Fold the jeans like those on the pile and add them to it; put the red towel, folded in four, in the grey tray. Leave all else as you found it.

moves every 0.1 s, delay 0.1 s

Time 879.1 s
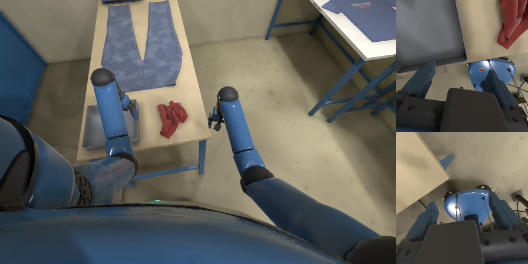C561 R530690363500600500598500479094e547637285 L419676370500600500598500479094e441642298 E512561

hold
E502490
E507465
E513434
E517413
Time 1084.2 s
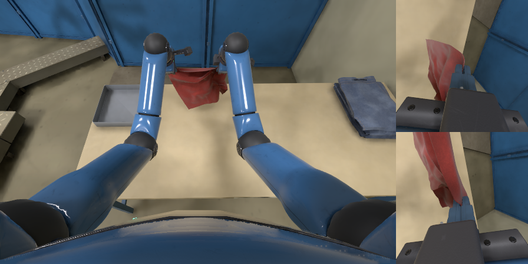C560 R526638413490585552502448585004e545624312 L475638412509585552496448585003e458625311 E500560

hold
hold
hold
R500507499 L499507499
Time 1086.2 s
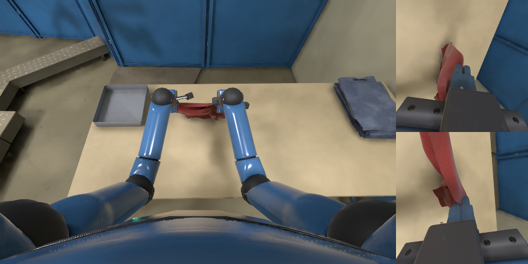C560 R526675390490582556502444583004e549645280 L476675389509582556496444583003e455646278 E500560

R501522476 L499522477
R501521477 L500522477
R501521477 L500522476
R501521477 L499521476
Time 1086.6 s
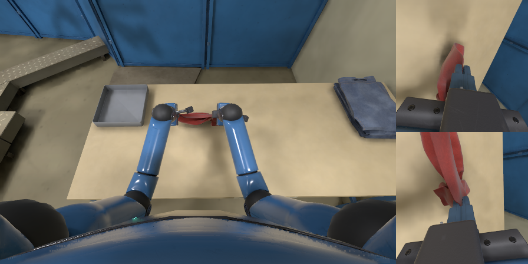C560 R526683381490582556502444583004e551648271 L476683380509582556496444583003e453648271 E500560

R500521476 L499521476
R500520475 L499521475
R501519476 L499520475
R501519476 L499520475
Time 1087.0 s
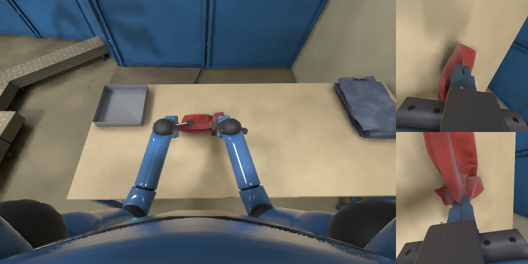C560 R526693370490582556502444583004e553650259 L476693369509582556496444583003e451651257 E500560

R501519475 L499520475
R501519474 L500519475
R501518473 L500518474
R501517473 L499517473
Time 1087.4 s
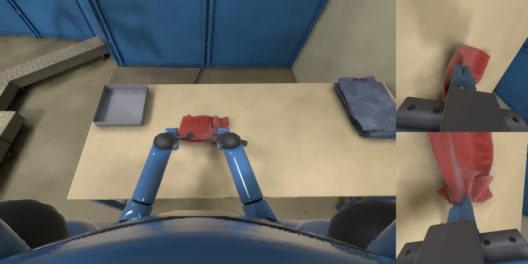C560 R527700360490582556502444583004e555651251 L476700360509582556496444583003e449651250 E500560

R501517473 L499517473
R500517473 L499517473
R501517473 L499517472
R501516472500500500500 L499516471
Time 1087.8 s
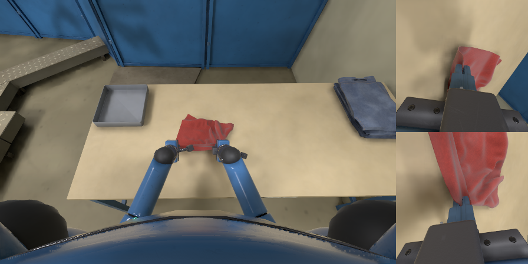C560 R527708348490582556502444583004e560650239 L476708347509582556496444583003e445650238 E500560

R501514471 L500515471
R501512471 L499513471
R501511471 L499512471
R501509472498500500500 L499509473499500500500
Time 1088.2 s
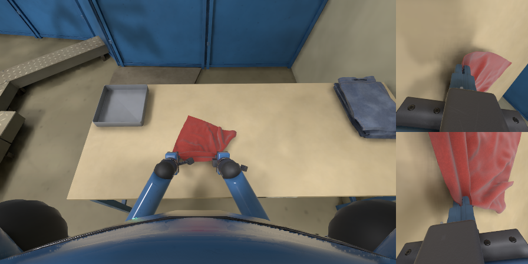C560 R527713336490582556502444583004e565649230 L476713335509582556496444583003e440648229 E500560

R501508475496500500500 L499507474497500500500
R501506479496500500500 L499506479496500501500
R501504484497500500500 L499505484497500501500
R501502490 L499503491
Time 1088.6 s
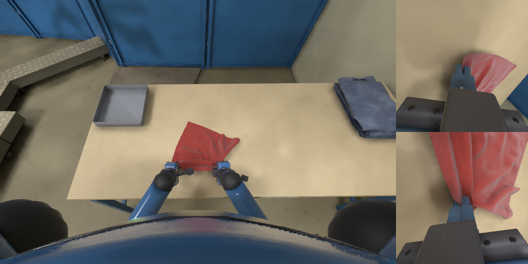C560 R527716326490584553502447585004e568647225 L476716326509584553496447585003e436647225 E500560

hold
L499501498
hold
R501501499500500500515
R500501499499500500505
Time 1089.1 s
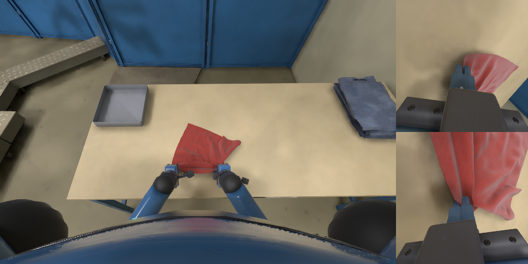C560 R527716325489585552502448585004e568647225 L476716324509584553496447585003e436647224 E500560

R500500499498500499513
R500500499498500499500
R500500500498500500506
R500500500498501500500
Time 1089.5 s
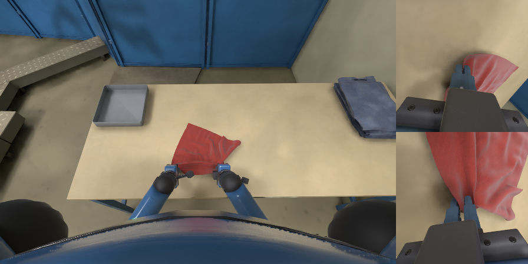C560 R527716324490586550501450586009e568647225 L476716324508585553497447585003e436647224 E500560

R500499500499501500522
R500499499499500500500
R500499499498500500500
hold
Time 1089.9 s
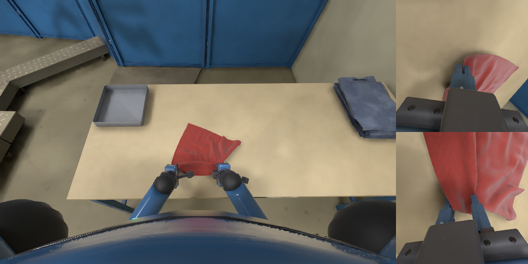C560 R527716324490587549502451587033e568647226 L476717324508585553497447585003e436647224 E500560

hold
hold
R501495497498499500500
R501488494496499500505
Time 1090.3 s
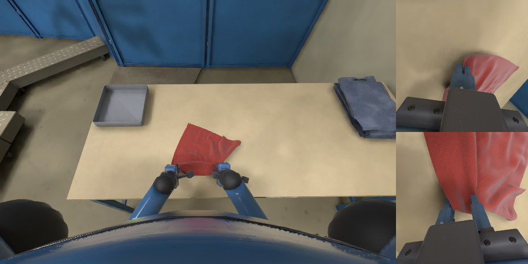C560 R527716324490587548502452588033e567647226 L476717324508585553497447585003e436647224 E500560

R502483493494500500500
R504481493492500500500
R507479495492503500500
R510478498493506499500
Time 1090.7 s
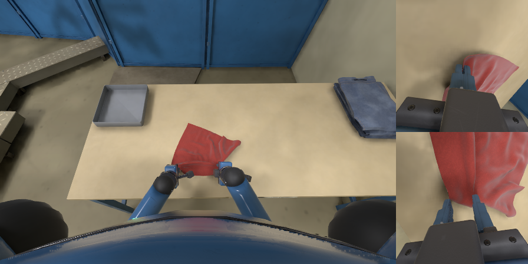C560 R529708321490592538502461592038e566648226 L476717324508585553497447585003e436647224 E500560

R512479501493507499500
R514479503493507499500
R517479507494508499500
R519481509494508499500
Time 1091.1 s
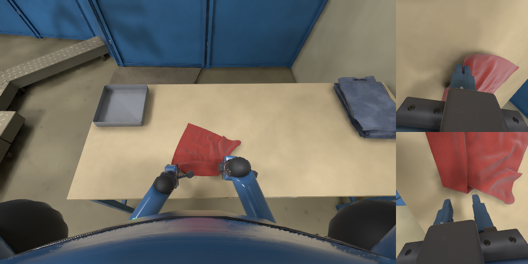C560 R534699322495595530511471595038e562649229 L476717324508585553497447585003e436647224 E500560

R521482512493507500500
R522483515493507500500
R523486517494507499500
R522488517494506499500
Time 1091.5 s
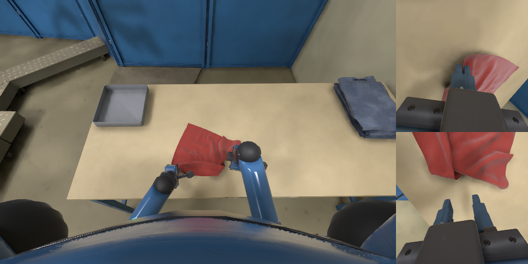C560 R544691327497598521522480596038e558651240 L476717324508585553497447585003e436647224 E500560

R519491515495505499500
R514494511497504499500
R508497506
hold
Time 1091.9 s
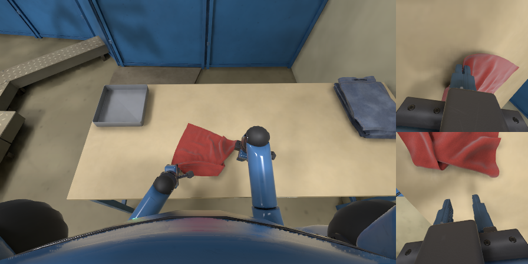C560 R551688333500599515528486595038e556651247 L476717324508585553497447585003e436647224 E500560

R500499500
hold
R499500501
R495501503499498500500 L500500500498503501500
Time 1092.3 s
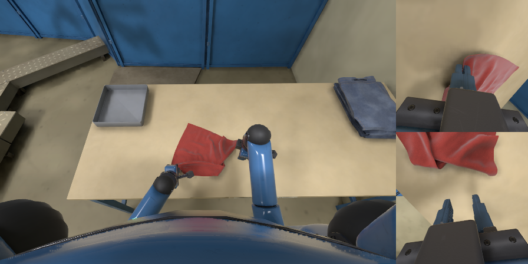C560 R551687333500599515528486595038e556651248 L476717324508585553497447585003e436647224 E500560

R490503505499496500500 L501499500497506502500
R485504507499494499500 L501499501497508503500
R482505509498493499500 L500499500496509504500
R479506511498492500500 L500499500495511505500
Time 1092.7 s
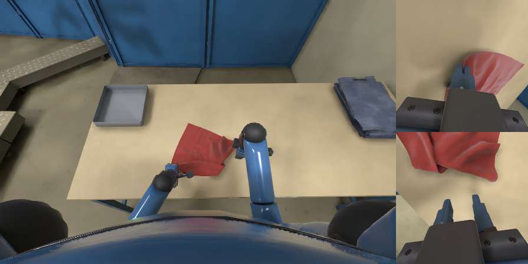C560 R546689336500599513521487597038e556651252 L476716324510587548507451587003e438647225 E500560

R477507511498490500500 L501499501494513506500
R476507512498490499500 L501499501494513506500
R476507512498490499500 L500499500494513506500
R476507512498490500500 L500499500494513506500
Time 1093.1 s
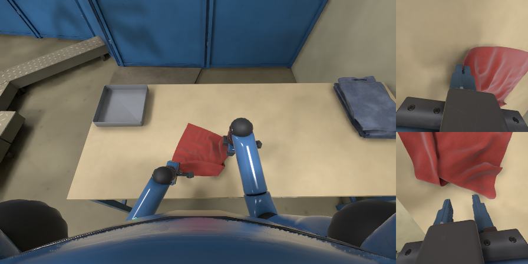C560 R536692341499600510507490599038e553650260 L476716324511592539527460588003e440649229 E500560

R476506512498490500500 L500499500493513506500
R476506512498490499500 L500498501494513506500
R476507512498490499500 L500498500494513506500
R476507512498490500500 L500499500494513506500
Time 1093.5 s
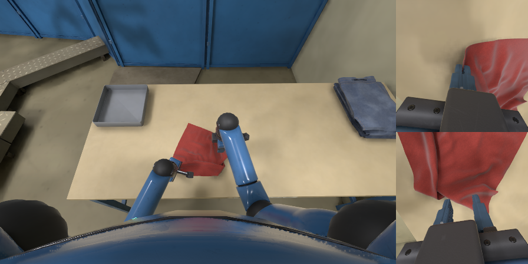C560 R525695346500600506492494599038e549649269 L476715324509596528548471583003e443650234 E500560

R476507512498490500500 L499499500494513505500
R476506512498490500500 L499498500494513505500
R476506512498491500500 L500498500494513506500
R478506511498491499500 L500498501494512506500
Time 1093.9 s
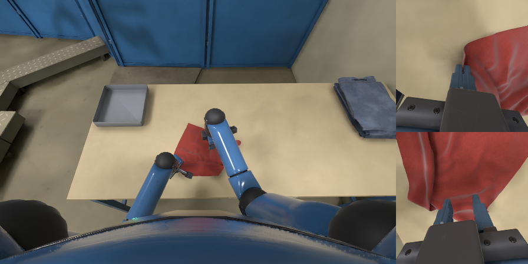C560 R515698352499600503477497597038e544646277 L476715324505598518565483574003e445651240 E500560

R481505510498492499500 L499499501495510505500
R485504508499494500500 L500499500496508504500
R489503506499495500500 L500499500497507503500
R494501503
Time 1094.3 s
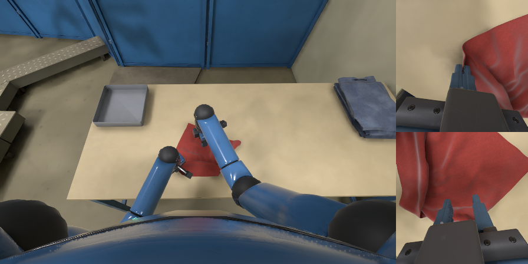C560 R507701355501600500466500594038e540642283 L476714324500599511576493564003e447651244 E500560

hold
hold
hold
hold
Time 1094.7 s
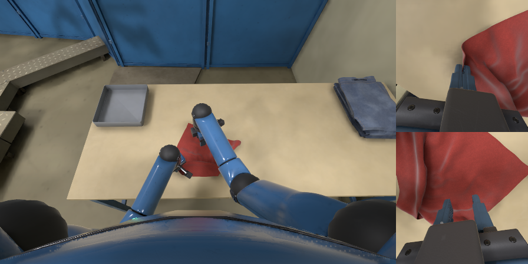C560 R506701356501600500465501594038e540642284 L476714324500600510578494563003e447651244 E500560

L500500499
L501500498 B501500500
L502499497 B503501500
L502499495 B505502500
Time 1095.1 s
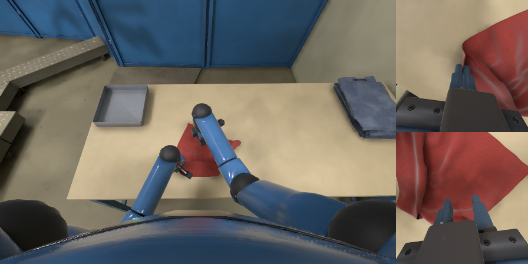C560 R506701356501600500465501594038e540642284 L476714324500600510578494563003e446651244 E500560

L502500494 B506503500
L503501493 B507503501
L504500492 B509503501
L505500491 B510504501
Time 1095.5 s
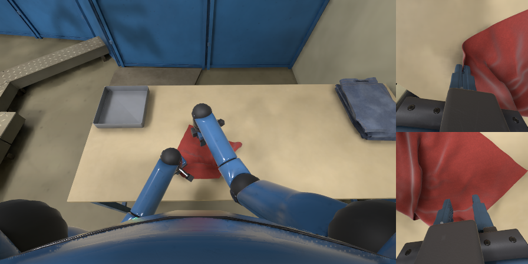C560 R506701356501600500465501594038e540642283 L478714321500600510578494563003e446651242 E500560

R500500500 L505500490 B511505501
L505500488499501500500 B512505501
L505500487 B513505501
L507500487 B514506501
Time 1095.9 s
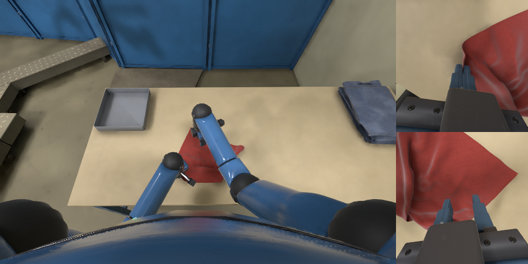C560 R506701356501600500465501594038e540642283 L480714316500600509578494562003e444651239 E500560

L507500486 B514506501
L506500486 B515506501
L506500486 B515506501
L507500485 B515506501
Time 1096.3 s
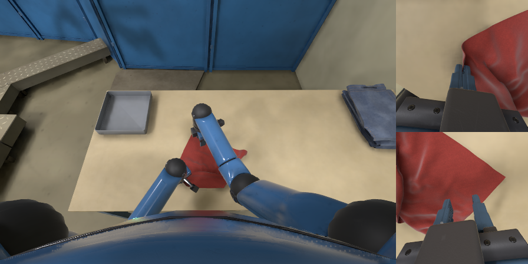C560 R506701356501600500465501594038e540642284 L483714309500600509578494562003e441650236 E500560

L507500485 B515506501
L507499485500501500500 B515506501
L506500486 B514506501
L506500487 B514506501
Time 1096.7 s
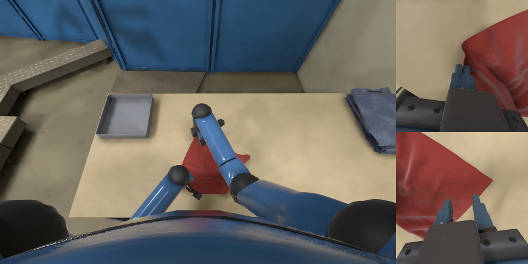C560 R506701356501600500465501594038e540642283 L486714303500600509579494562003e439649234 E500560

L506500487 B513506501
L506500487 B512505501
L505500488 B511505500
L505499490 B511504500
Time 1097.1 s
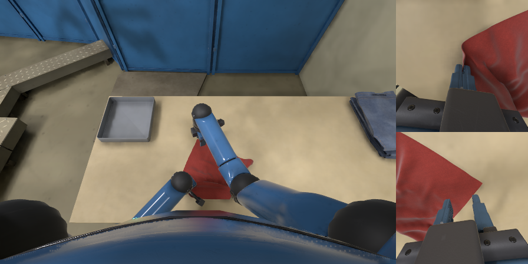C560 R506701356501600500465501594038e540642284 L489714297500600509578494562003e435649233 E500560

L504499491 B510504501
L504500492 B508503501
L503500493 B506503500
L502500495 B505502500
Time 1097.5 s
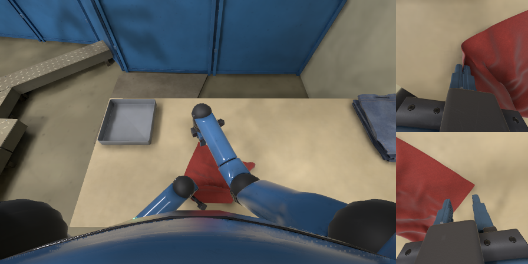C560 R506701356501600499465501594038e540642283 L490714294500600509579494562003e433648233 E500560

L501499496 B504502501
L501500497
hold
hold
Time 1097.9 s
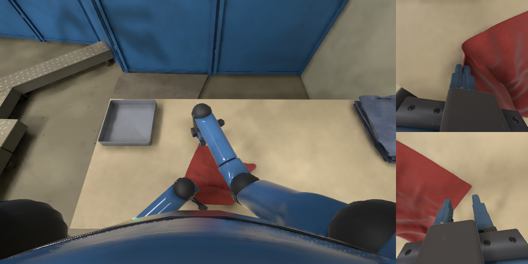C560 R506701356501600499465501594038e540642284 L491714293500600509579494562003e432648233 E500560

hold
R501504500500499500500
R501509500
R501513501500498500500
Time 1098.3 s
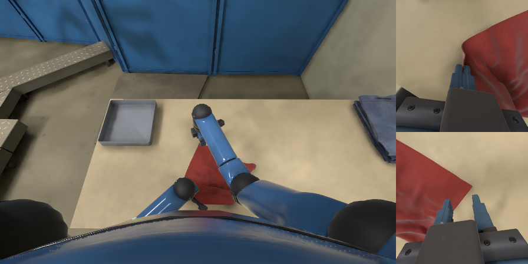C560 R506703356501600499464501593038e540642284 L491714293500600509579494562003e432648234 E500560

R500516501501497500500
R500519500501497501500
R501521499500498501500
R501520500500499500500
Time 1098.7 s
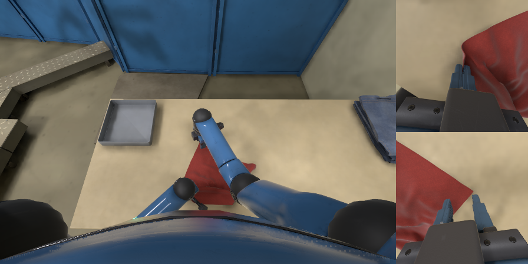C560 R506711356500600500460500592038e540642284 L491714293500600509579494562003e432648234 E500560

R500518501
R500514500
R500510500
R500505500
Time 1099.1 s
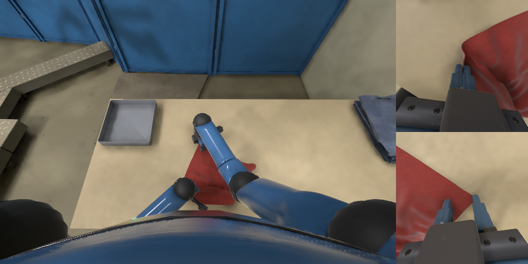C560 R507717356500600500460500592038e539641285 L491714293500600509579494562003e432648233 E500560

hold
hold
R500501500
R500502500
R500502500
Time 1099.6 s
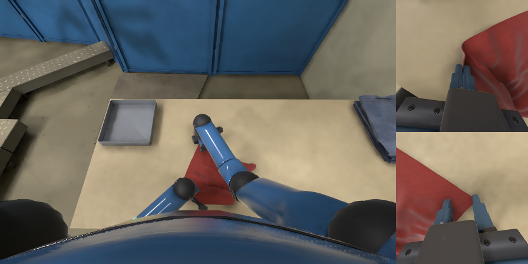C560 R507719356500600500460500592038e539641286 L491714293500600509579494562003e432648234 E500560

R500503500
R500503500
R500503500500500500497
R500504499
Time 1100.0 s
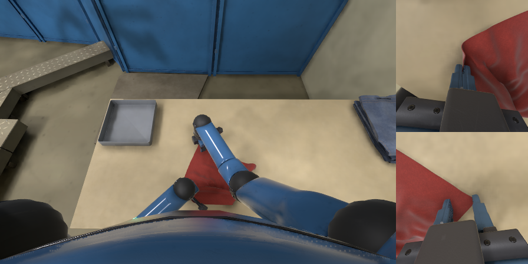C560 R507720357500600500460500592038e539641286 L491714293500600509579494562003e432648234 E500560

hold
R500503499500500500509
hold
R500504499
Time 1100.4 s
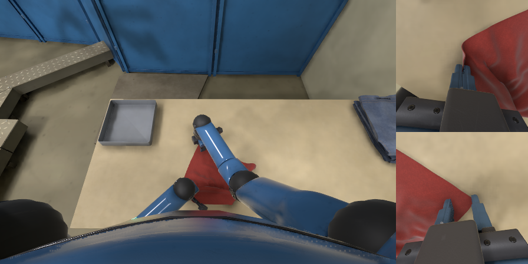C560 R506720357500600501460499592035e539641287 L491714293500600509579494562003e432648234 E500560

hold
hold
hold
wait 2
R500503499499500500500
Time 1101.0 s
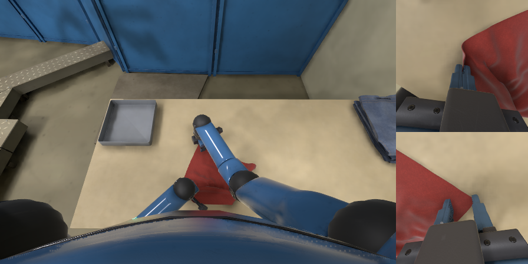C560 R506720357500600501460499592037e539641287 L491714293500600509579494562003e432648234 E500560

hold
R501504499499500500497
R501503498
R501503498499500500497
hold
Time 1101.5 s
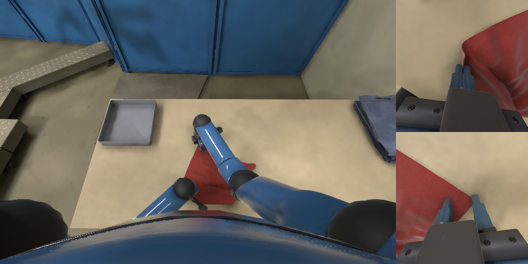C560 R506720357500600500460500592037e539641287 L491714293500600509579494562003e432648234 E500560

R501504498
R501504498500500500497
hold
R501503498
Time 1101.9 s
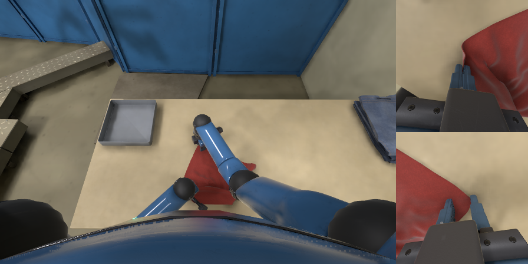C560 R506720357500600500460499592031e539641287 L491714293500600509579494562003e432648234 E500560

R501503498499500500497
hold
R501504498
hold
R501503498499500499497
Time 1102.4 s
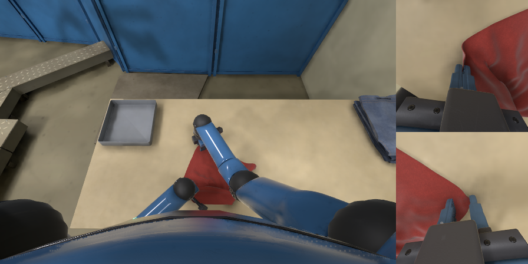C560 R506720357499600500460500592028e539641287 L491714293500600509579494562003e432648234 E500560

hold
R501503498
R501504498
R501504498500500500497
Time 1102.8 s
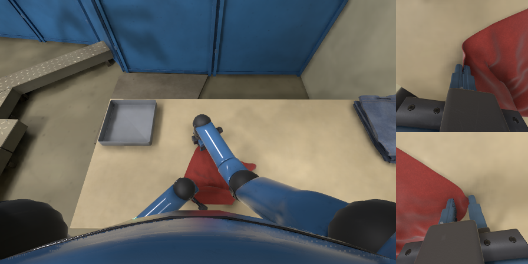C560 R506720357500600500460500592025e539641287 L491714293500600509579494562003e432648234 E500560

R501503497500500500497
hold
hold
R501504498499499500497
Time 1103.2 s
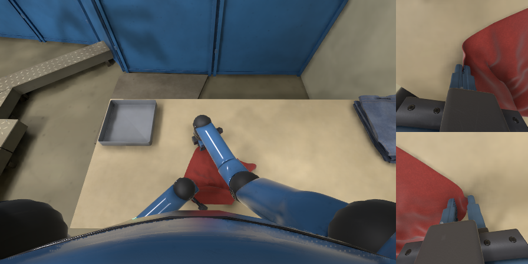C560 R506720356500600500460500592022e539641286 L491714293500600509579494562003e432648234 E500560

hold
R501503498499500500497
hold
R501503499499500500497
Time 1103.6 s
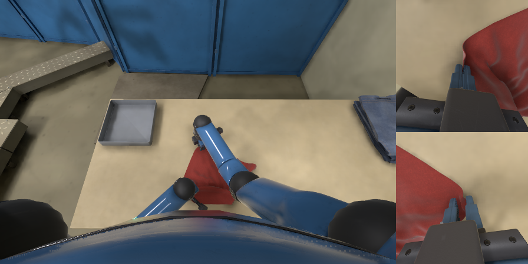C560 R507720356500600500459500591017e539641286 L491714293500600509579494562003e432648234 E500560

hold
R501503498
hold
R501503498500500500497
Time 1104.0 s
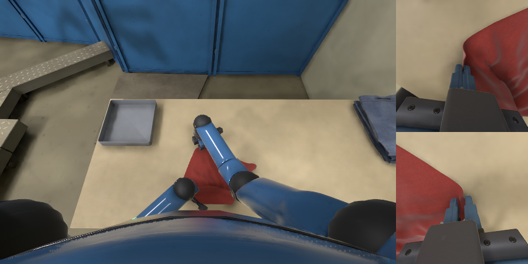C560 R507720356500600500459500591014e539641286 L491714293500600509579494562003e432648234 E500560

R501503498500500500497
hold
hold
R501503498499500499497
R501503498499500499506
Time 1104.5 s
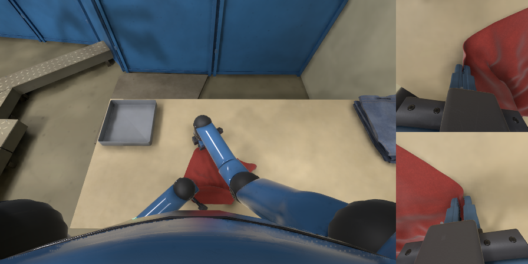C560 R507720356500600500460500591007e539641286 L491714293500600509579494562003e432648234 E500560

hold
hold
R501503498500500500497
hold
hold
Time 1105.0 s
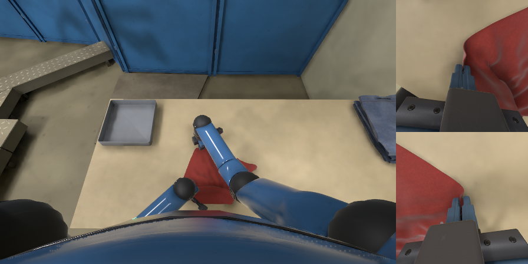C560 R507720356500600500460500591007e539642285 L491714293500600509579494562003e432648234 E500560

R501503498499500500500
hold
hold
R501504498
R501503498
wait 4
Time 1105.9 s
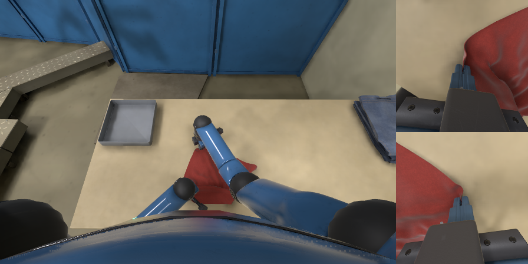C560 R507720356500600500460500591002e539642285 L491714293500600509579494562003e432648234 E500560

R503498499500501500500 L499496503501503500500
R506492500501501500500 L497492506501507500500
R507485502502502501500 L495489508502510501500
R508480502503503501500 L494486510503512501500
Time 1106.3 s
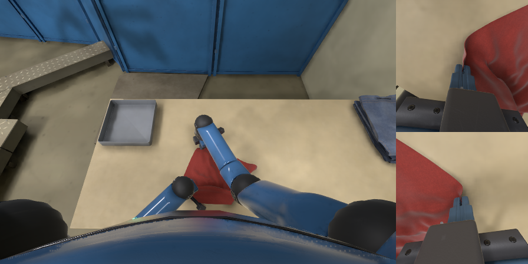C560 R509716355499600501461498592002e541643283 L489711295501599511584494554003e432648232 E500560

R510478503503503500500 L493483512504514501500
R511478504503503500500 L493482514504515502500
R511479505504503501500 L492481515503516502500
R511481505504503501500 L492481515503516502500
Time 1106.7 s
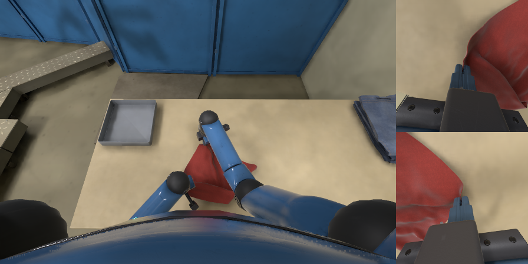C560 R513706357498600507466493594002e544645279 L486704301502599516594493533003e434648231 E500560

R511481505503503501500 L493481514504516502500
R510481504503503501500 L493481514504516502500
R510481504504503501500 L493481515504516503500
R510481503504503501500 L493481515504515503500
